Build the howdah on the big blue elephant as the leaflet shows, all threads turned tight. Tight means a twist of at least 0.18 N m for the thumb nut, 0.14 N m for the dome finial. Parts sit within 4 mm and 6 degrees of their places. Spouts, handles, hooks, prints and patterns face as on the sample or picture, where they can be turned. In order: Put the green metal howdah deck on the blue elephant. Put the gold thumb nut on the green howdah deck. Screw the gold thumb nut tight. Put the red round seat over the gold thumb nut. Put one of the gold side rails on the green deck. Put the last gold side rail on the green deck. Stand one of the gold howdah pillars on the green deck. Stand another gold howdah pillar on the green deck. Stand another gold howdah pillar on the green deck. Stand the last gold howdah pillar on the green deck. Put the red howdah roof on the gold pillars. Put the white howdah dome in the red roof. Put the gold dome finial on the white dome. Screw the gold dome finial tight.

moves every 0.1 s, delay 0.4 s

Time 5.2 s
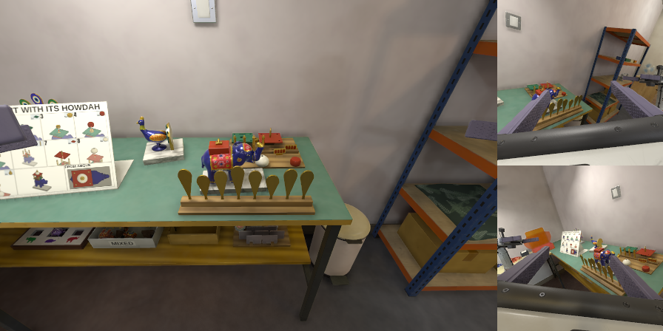C534 R573525308414507551549541577128e621590248 L450521294570507571568462437128e392590234

hold
B501500496
B504500486
B508500472
B511500459
R501500500 L501500501 B514499447
B517499438
L501500501 B519499432
R500501500 B520499428
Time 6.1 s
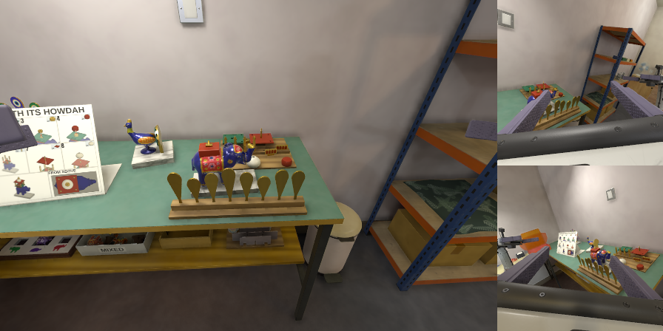C534 R573525308415507551549541577128e621590248 L450521294570507571568462437128e392590234

B520498426
B520498427
B518499432
B516499440
B514499449
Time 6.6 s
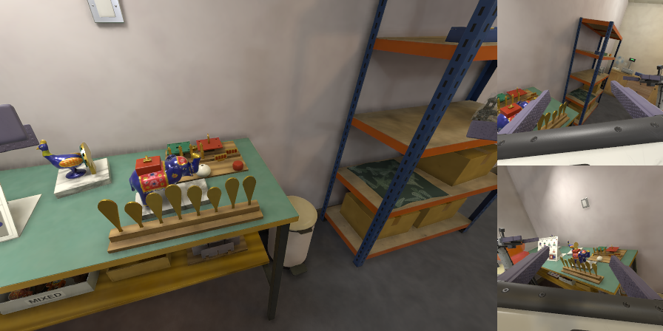C534 R573525308415507551549541577128e621591248 L451521294570507571568462437128e392590234

B511500460
B507500473
R499499500 B503500487
L499500499 B504500502
R499500500 B510500515
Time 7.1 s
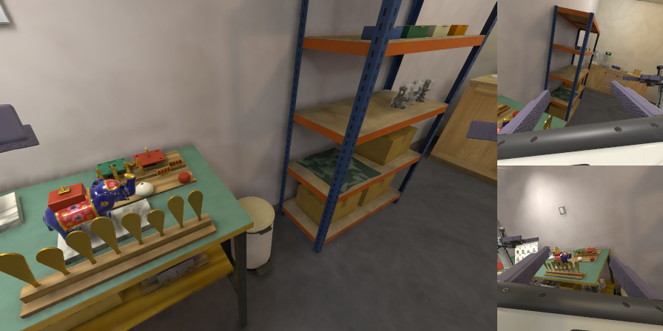C534 R573525307415507551549541577128e621591248 L450521294570507571568462437128e392590234

B520500528
R499500502 L499501501 B530501540
R499500502 B539502551
B546503561
R499500501 B551503568
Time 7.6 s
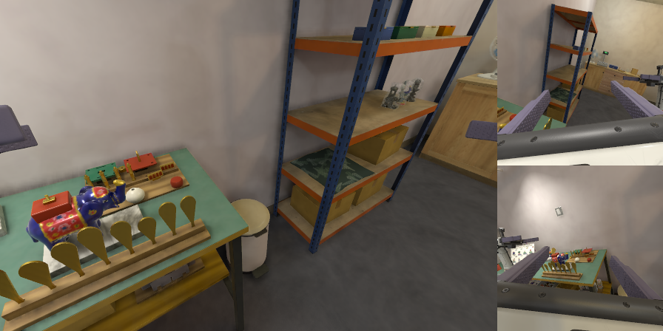C534 R573525308415507551549541577128e621591248 L450521294570507571568462437128e392590234

R499500501 L499500500 B554503572
B555504574
B555504575
B553504573
B550503568
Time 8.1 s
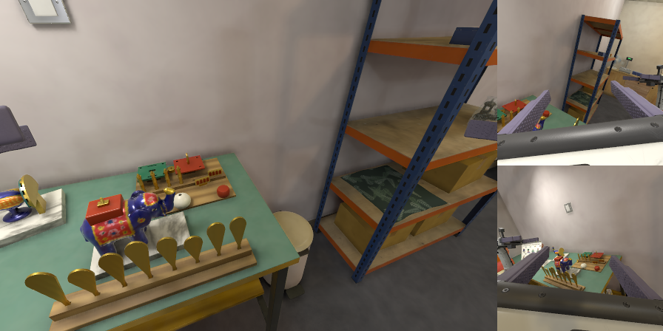C534 R573525308414507551549541577128e621590248 L450521294570507571568462437128e392590234

B545503561
B538502552
B530502541
L501499499 B521501529
R501500498 B512500516
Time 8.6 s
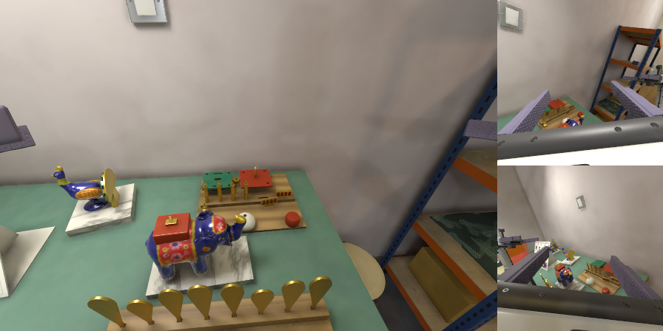C534 R572525308414507551549541577128e621590248 L450521294570507571568462437128e392590233

R502500498 L502500500
hold
hold
hold
hold
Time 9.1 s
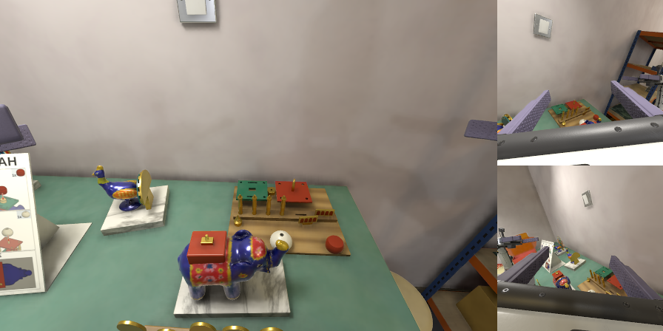C534 R573525308414507551549541577128e621590248 L450521294570507571568462437128e392590234

R492500508500500500468
R482500518
R474500526
R470502531500500499500
R467507533500498496500
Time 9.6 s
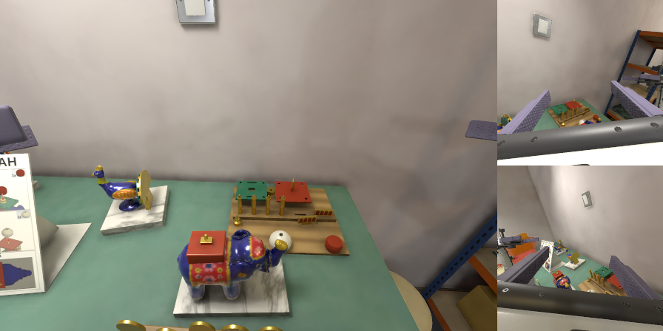C534 R572525309414507551549541577128e621590248 L450521294570507571568462437128e392590234

R467514532500496493500
R470519529500494491500
R473522525500493489500
R475524523500493488500
R476525522500492488500
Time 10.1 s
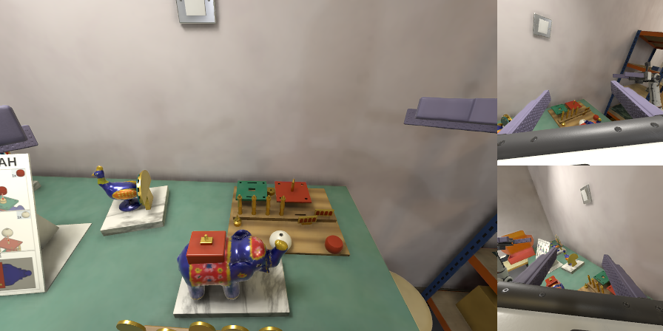C534 R555528325413512548549539578096e626583254 L450521294570507571568462437128e392590234

R477526522501492488500
R478525521501492489500
R484520515501494491500
R492514511501497494500
R494510509501498496500
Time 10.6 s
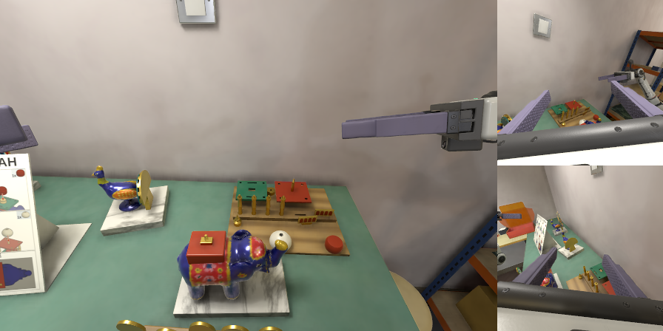C534 R541541337412531535543528586096e632564262 L450521294570507571568462437128e392590234

R494509509501497496500
R493510509501497496500
R488516511501495494500
R483523516501493491500
R480528519502491489500
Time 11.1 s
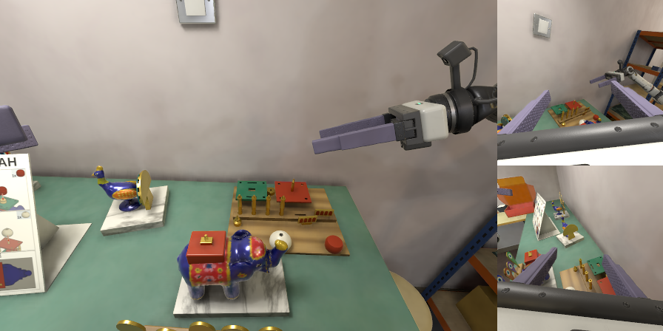C534 R535550344413541528539522590096e633551268 L450521294570507571568462437128e392590234

R480530520502491488500
R480529519502491488500
R480529519503490488500
R480530520503490489500
R480530520503490489500
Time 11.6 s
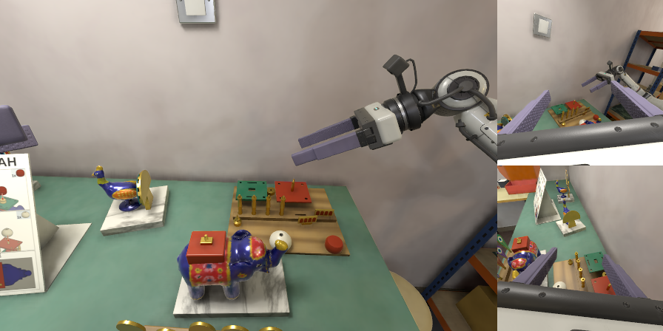C534 R526562352418555517529513595096e619562287 L450521294570507571568462437128e392590234

R481530520504490489500
R480530520504490489500
R480530520503492491500
R480529519502496495500
R483527516501499498500
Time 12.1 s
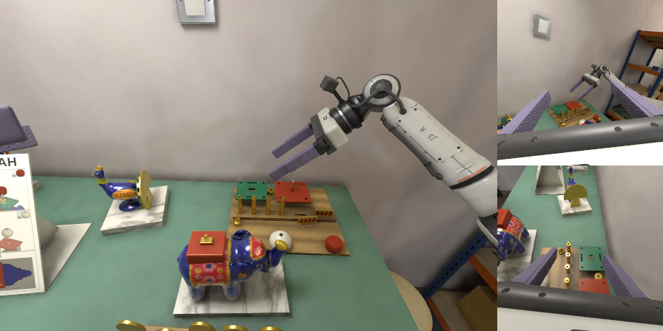C534 R514578363429571505511504599096e600563302 L450521294570507571568462437128e392590234

R487524512
R491519507
R494516503
R497510501
R499504500
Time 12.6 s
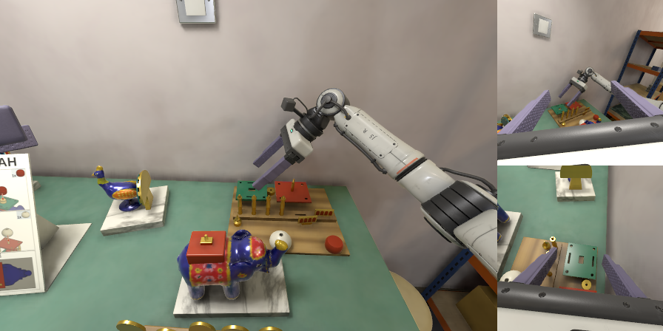C534 R505593371436577501502500600096e585563308 L450521294570507571568462437128e392590234

hold
hold
R497508500
R495517501
R494521501500499500500
R494519500
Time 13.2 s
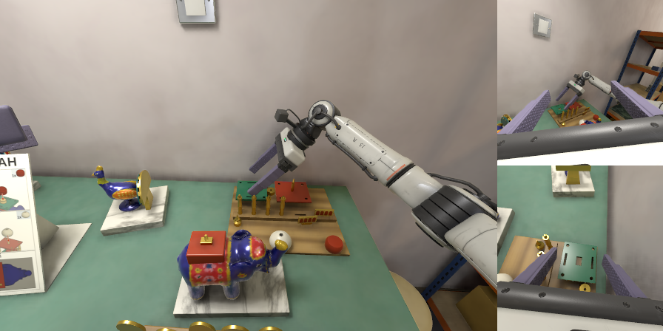C534 R503598372436576502503500600096e584565308 L450521294570507571568462437128e392590234

R495515500
R497511500
R499506500
hold
R500500500
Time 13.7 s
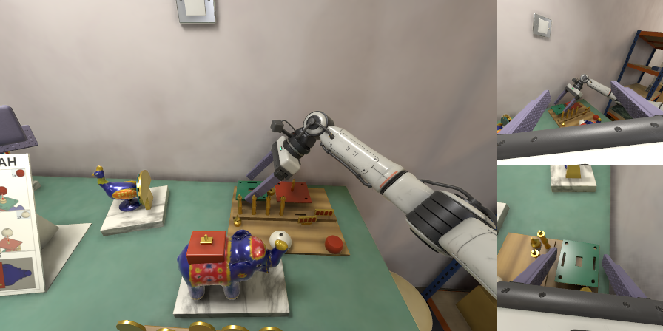C534 R500607372436576501502500600096e582569308 L450521294570507571568462437128e392590234

hold
R500500500500500500460
R500500500500500500460
R500500500500500500460
R500500500500500500460
R500500500500500500490
R500500500500500500490
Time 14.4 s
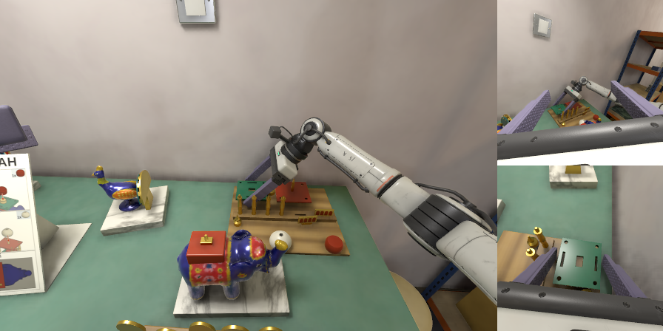C534 R500609372436576502502500600096e581569307 L450521294570507571568462437128e392590234

R500500500500500500490
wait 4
R500492500
R499484500
R499473499
R499466496
R498459489
R496456483
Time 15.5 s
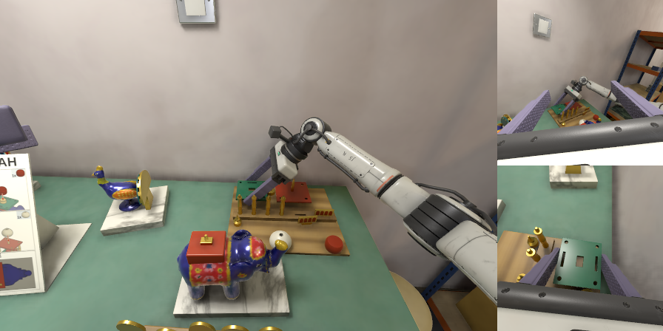C534 R500607372436576502502500600084e581568308 L450521294570507571568462437128e392590234

R494456478500499500500
R492457475
R491460471
R491463467500498500500
R490469462
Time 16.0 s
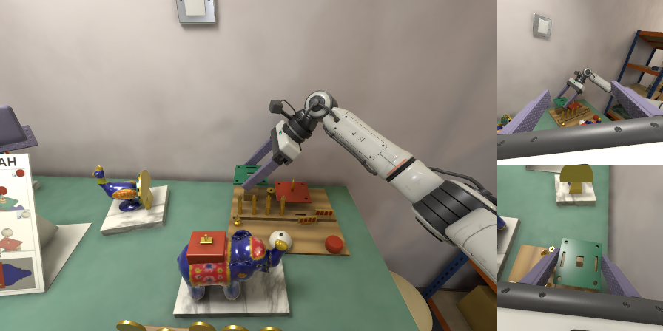C534 R498587367436577502502499600084e585561309 L450521294570507571568462437128e392590234

R488476458
R487483456499499501500e502502499
R487488454499498501500
R487494452
R487497452499498500500
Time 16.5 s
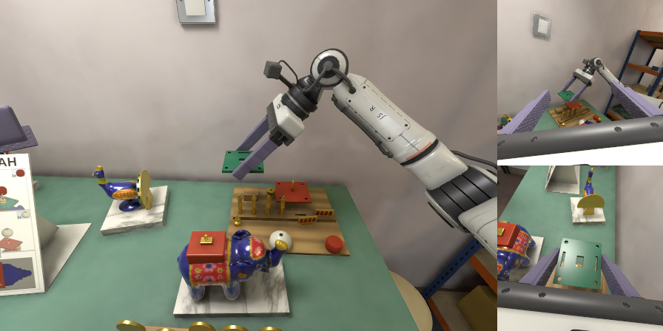C534 R493568349436577501501499600084e588556310 L450521294570507571568462437128e392590234

R487500453
R487502455
R489505460500499500500
R490507466
R493511476
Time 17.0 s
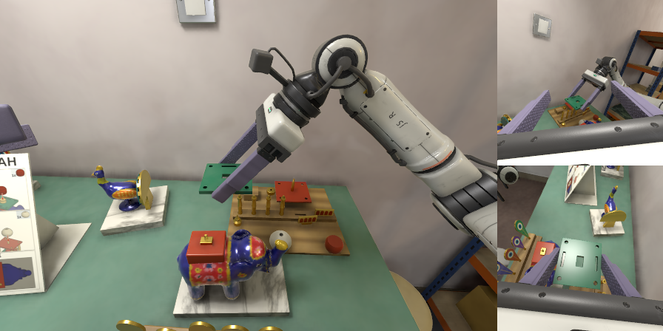C534 R487563323436577499499500600084e588557309 L450521294570507571568462437128e392590234

R496515486
R499515494
R500512499
R500507500
R500502500
